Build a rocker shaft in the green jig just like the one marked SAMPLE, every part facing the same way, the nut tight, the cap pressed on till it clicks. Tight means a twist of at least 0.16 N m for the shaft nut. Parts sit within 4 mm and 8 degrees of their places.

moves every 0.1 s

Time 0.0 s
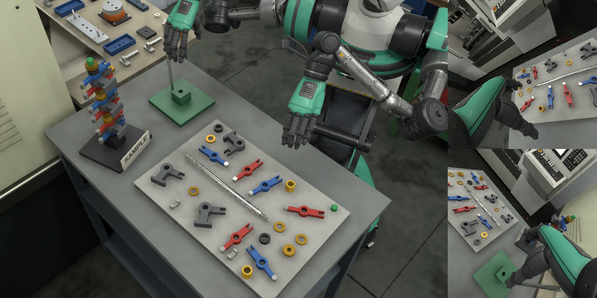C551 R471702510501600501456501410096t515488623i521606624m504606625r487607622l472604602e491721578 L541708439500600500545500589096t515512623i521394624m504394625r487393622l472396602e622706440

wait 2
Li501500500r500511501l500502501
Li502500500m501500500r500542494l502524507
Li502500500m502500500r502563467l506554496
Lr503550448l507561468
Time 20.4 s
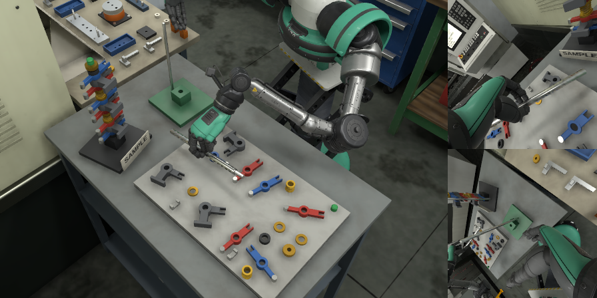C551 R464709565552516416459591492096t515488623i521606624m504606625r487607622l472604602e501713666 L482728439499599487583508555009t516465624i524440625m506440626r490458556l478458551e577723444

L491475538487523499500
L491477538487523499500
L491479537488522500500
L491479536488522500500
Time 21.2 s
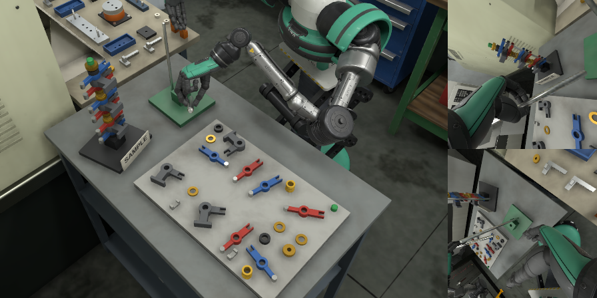C551 R464709565552516416459591492096t515488623i521606624m504606625r487607622l472604602e501713666 L473711468481588456598515488009t515465624i524440625m506440626r490457556l478458551e566717446

L485487538489522502500
L483489537490522503500
L481493535491520504500e487496507
L480496532492518504500
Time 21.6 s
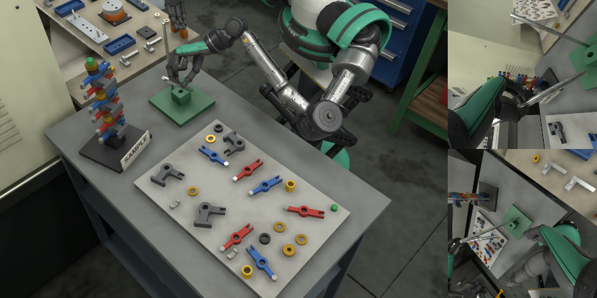C551 R464709565552516416459591492096t515488623i521606624m504606625r487607622l472604602e501713666 L464708483464580452589514457009t515465624i524440625m506440626r490457556l478458551e560715449

L480499529494517505500
L480501527495516505500
L479502526495515505500
L479501526495514505500
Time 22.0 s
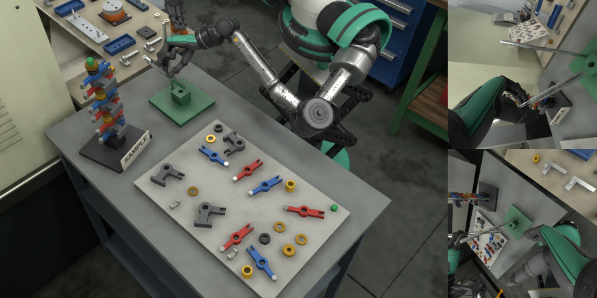C551 R464709565552516416459591492096t515488623i521606624m504606625r487607622l472604602e501713666 L455709495449573455576515437009t516465624i524440625m506440626r490457556l478458551e555716453

L481501524496513504500
L485501520497511504500
L491500512498507503500
Lt501475489i498509497m499517491
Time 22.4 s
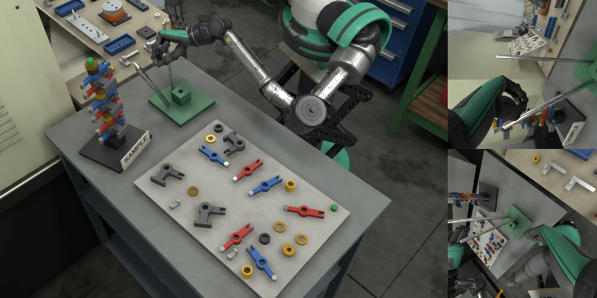C551 R464709565552516416459591492096t515488623i521606624m504606625r487607622l472604602e501713666 L449708502440568459567515427000t515453620i523446623m506449622r490457556l478458551e551716456

L500502500t503484492i498507497m500506497
Li498507497
Lt499506504i501499502m500499503r500503510l501502508
Lt499505504m500500503
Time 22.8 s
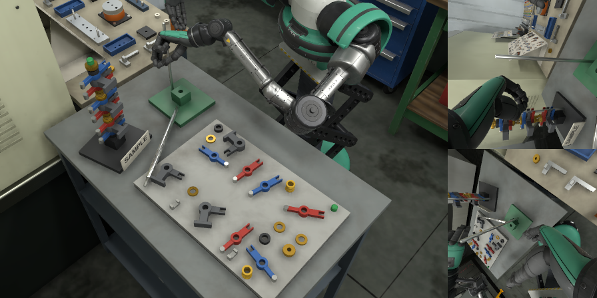C551 R464709565552516416459591492096t515488623i521606624m504606625r487607622l472604602e501713666 L449709502440569459567515427000t516455622i523445625m506448624r490460561l479460556e551717456

Lm500501502
Lt499501501i500504500m500502500
Lm500502500
Li500505500
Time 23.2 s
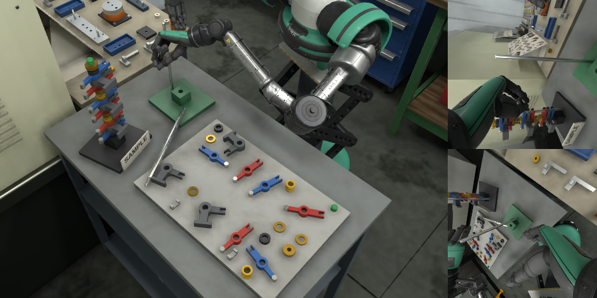C551 R464709565552516416459591492096t515488623i521606624m504606625r487607622l472604602e501713666 L449709502440569459567515427000t516458625i524447625m506449625r490460566l479461559e551717456

L500500498501500499500t500495498i499501499m500502499
L500507492505497496500t500501499i500496499m500497499
L500515485509493492500t499511500i502486501m500487500
L500522478512490488500t499519501i501485501m501482501
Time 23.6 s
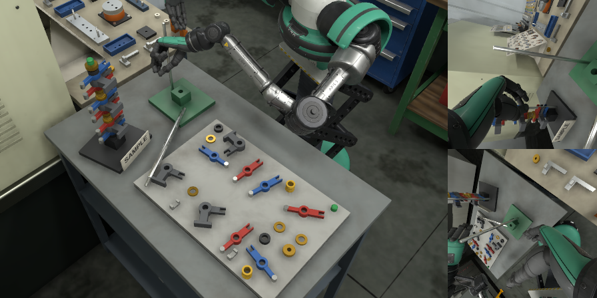C551 R464709565552516416459591492096t515488623i521606624m504606625r487607622l472604602e501713666 L449713498448576462572516433008t515463624i525439626m507441625r490460566l479461559e552718456

L499526474514489486500i500487500m500485500
L499528472515489486500t500510500
L500528472516488486500m499497500
L500528472516488485500
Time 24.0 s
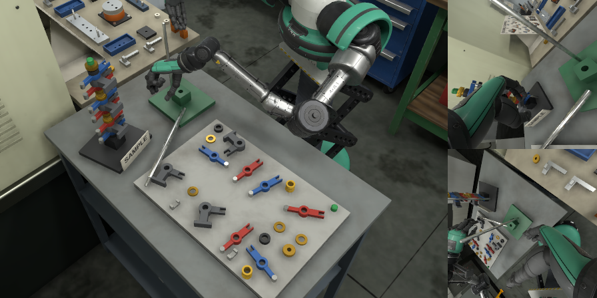C551 R464709565552516416459591492096t515488623i521606624m504606625r487607622l472604602e501713666 L449726487471592475585513449031t515476624i524430625m506430625r490460566l479461559e553720456

L499528472516488485500
L499528472515488486500
L499528472515488487500
L500524476513490488500
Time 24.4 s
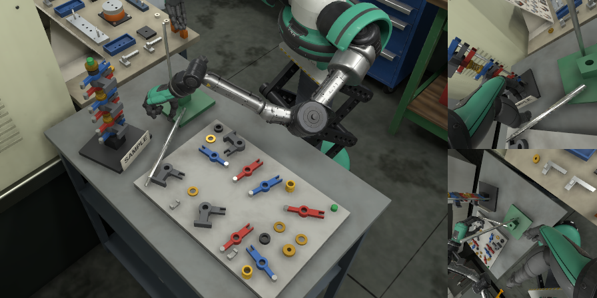C551 R464709565552516416459591492096t515488623i521606624m504606625r487607622l472604602e501713666 L450738476493600494594504467032t515476624i524430625m506429626r490460566l479461559e552722457

L500518482510493491500
L500509490505496495500
hold
hold
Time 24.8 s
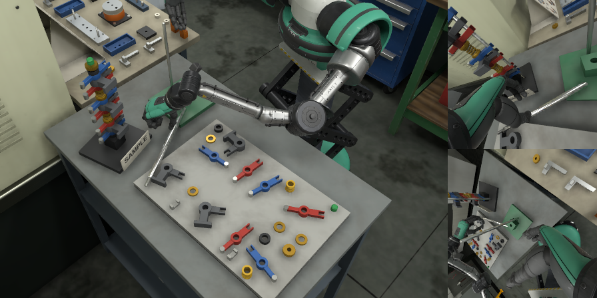C551 R464709565552516416459591492096t515488623i521606624m504606625r487607622l472604602e501713666 L450742472500600500596500472032t515476624i524430625m506430626r490460566l479461559e551722458

hold
hold
L500500500
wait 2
L501512499
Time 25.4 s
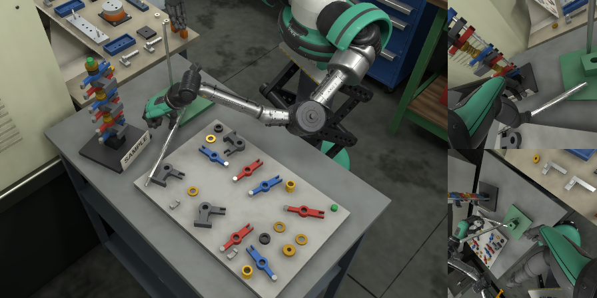C551 R464709565552516416459591492096t515488623i521606624m504606625r487607622l472604602e501713666 L450742472500600500596500472032t515476624i524430625m506430626r490460566l479461559e551722458

L502524498
L502530497500501500500e508511498
L501528498
L501526499
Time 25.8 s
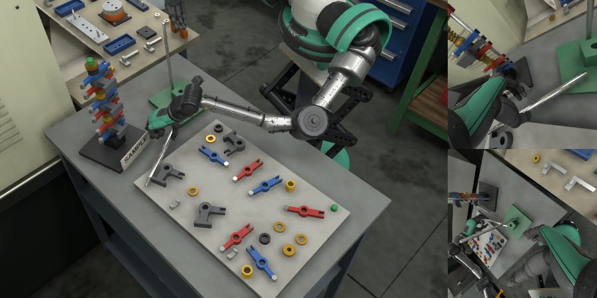C551 R464709565552516416459591492096t515488623i521606624m504606625r487607622l472604602e501713666 L451754471500600500596500471032t515476624i524430625m506430626r490460566l479461559e554726458

L501522500
L501517500
L500513500
hold
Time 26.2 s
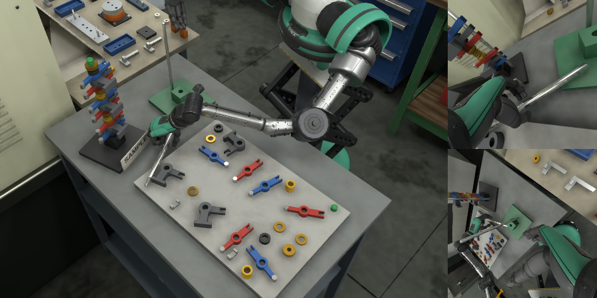C551 R464709565552516416459591492096t515488623i521606624m504606625r487607622l472604602e501713666 L451761471500600500596500471032t515476624i524430625m506430626r490460566l479461559e555729458

L500502500
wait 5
Lt500494500i500504500m500505500
hold
Lt500494500i500504500m500506500
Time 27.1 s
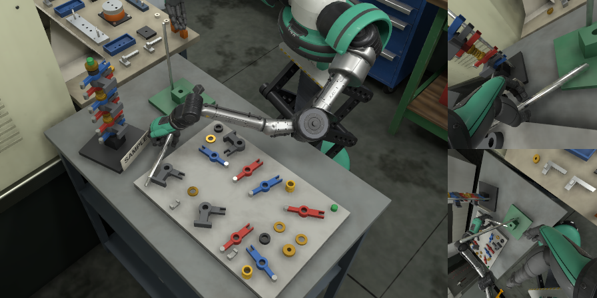C551 R464709565552516416459591492096t515488623i521606624m504606625r487607622l472604602e501713666 L451761471500600500596500471025t515472624i524432625m506433626r490460566l479461559e555730459

Lt500495500i500504500m500506500
Lt500496500i500504500m500506500
Lt500496500i500504500m500506500
Lt500495500i500504500m500506500
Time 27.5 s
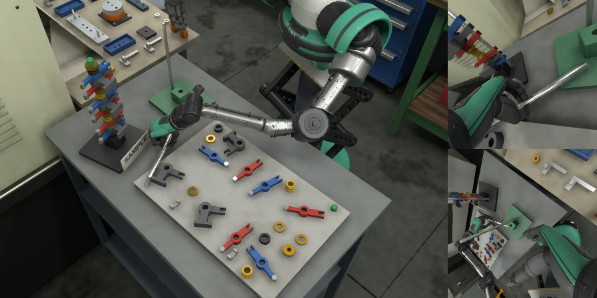C551 R464709565552516416459591492096t515488623i521606624m504606625r487607622l472604602e501713666 L451761471500600500596500471014t515468625i524437625m506439626r490460566l479461559e555730459

Lt500500499i500504500m500501499
Li500505500
Lt500494499i499502500m500505498
Lt502482495i498505498m500510496r500499498l500500498
